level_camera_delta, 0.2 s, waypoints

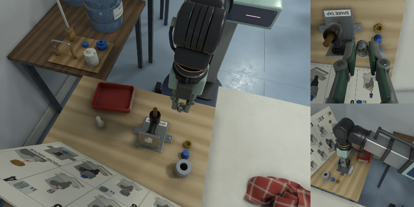R 73 447 282, -1 100 0, 96 0 -28, 19. Camera 617, 1 84 54, 100 -2 0

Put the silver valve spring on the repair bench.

R543575494500499500498
